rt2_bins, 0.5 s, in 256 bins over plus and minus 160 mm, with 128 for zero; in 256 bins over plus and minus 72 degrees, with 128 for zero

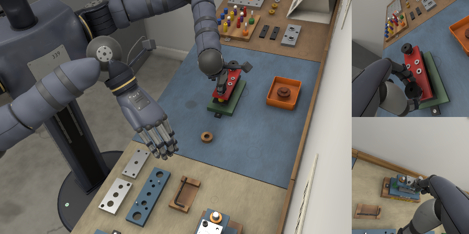R 574 37 312, 0 0 -100, 100 0 0, 96, tips 15 -12 123, 21 106 124, 4 106 125, -13 107 122, -28 104 102. L 443 413 115, 0 1 -100, 55 -83 0, 31, tips 14 -24 124, 24 -70 126, 6 -70 125, -10 -40 65, -21 -39 59. Camera 1002 -218 915, -54 40 -74, 68 73 -10

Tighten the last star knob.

0 128 128 128 128 128 128 0 128 128 128 128 128 128 128 128 128 128 128 128 128 128 128 128 128 127 127 128 27 215 129 121 126 127 132 127 128 132 127 128 128 125 129 128 126
